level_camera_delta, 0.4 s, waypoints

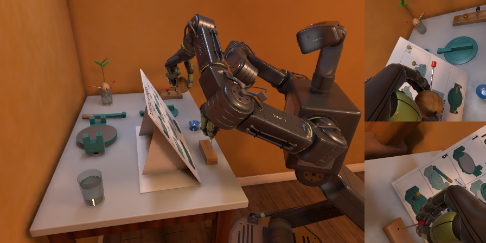R 101 428 713, -9 99 14, -83 1 -56, 1, tips 14 37 124, 24 55 125, 6 52 125, -10 41 59, -21 40 54. L -1 303 856, 8 100 0, 80 -7 -59, 42, tips 15 -16 124, 23 -73 126, 7 -73 126, -10 -42 56, -22 -42 51. Base. Camera 547, 0 47 88, 100 0 0

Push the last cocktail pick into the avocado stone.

R500494500500500500499t501506498i499495499m500498499r500500500l500501499 L500500500500500500486t501486498i499506499m500507498r500501501l500500500 B500500500
